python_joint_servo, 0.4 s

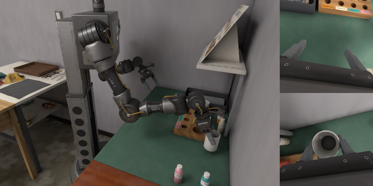R joints 22 10 5 88 4 -82 12, 632 -405 91, 46 -19 -87, -38 -92 -1, 61. L joints -13 2 -35 136 40 -81 -41, 374 87 123, 55 -35 -75, -53 -85 0, 110. Torso joints 798. Base. Camera 287 -1082 668, -1 89 -45, 100 1 1
right.servo_j([0.384, 0.170, 0.089, 1.538, 0.064, -1.428, 0.211])
right.gripper.move(0.061)
left.servo_j([-0.224, 0.042, -0.619, 2.373, 0.698, -1.408, -0.713])
left.gripper.move(0.110)
torso.move(0.798)
base.move(0.000, 0.000, 0.000)

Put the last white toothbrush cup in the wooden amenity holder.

right.servo_j([0.376, 0.183, -0.016, 1.614, 0.110, -1.499, 0.273])
right.gripper.move(0.056)
left.servo_j([-0.224, 0.043, -0.619, 2.373, 0.700, -1.408, -0.714])
